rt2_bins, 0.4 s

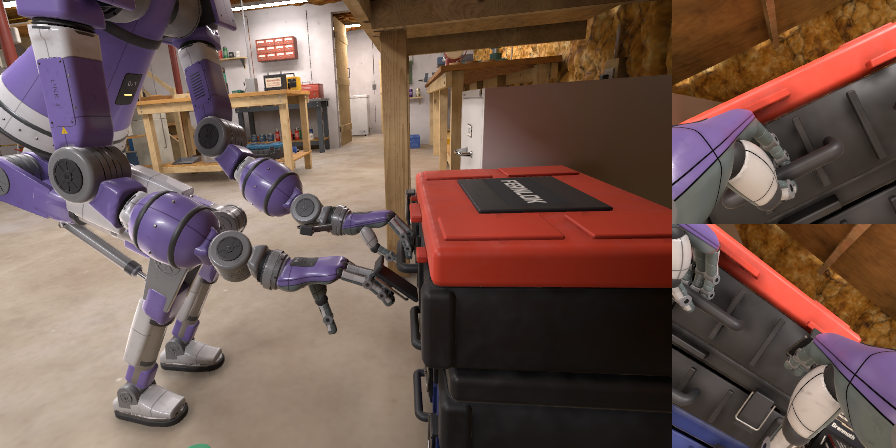R 550 -218 373, 57 0 -82, 82 0 57, 96, tips 15 -12 123, 21 106 124, 4 106 125, -13 107 122. L 618 -43 398, 62 -20 -76, -78 -2 -63, 4, tips 15 -36 123, 21 -57 125, 4 -53 125, -13 -53 121. Camera 642 -785 697, -20 94 -29, 98 18 -7

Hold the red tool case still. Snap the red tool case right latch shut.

0 139 128 160 128 128 128 0 128 128 128 128 128 128 128 128 128 128 128 128 128 128 128 128 128 128 255 128 128 128 128 128 128 128 129 128 128 128 128
